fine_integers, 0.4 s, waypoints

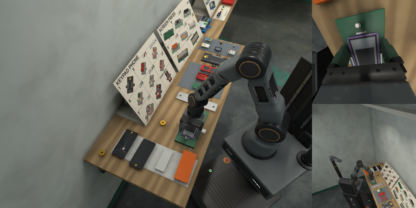R 270 -242 28, 26 17 -95, 56 -83 0, 83. Base. Camera 701 209 1035, -29 -54 -79, -86 50 -2
26980,-24174,2830,-28824,-8838,-4581,8347,0,0,0

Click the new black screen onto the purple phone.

27850,-24238,5020,-28821,-8843,-4575,7954,14,0,-1
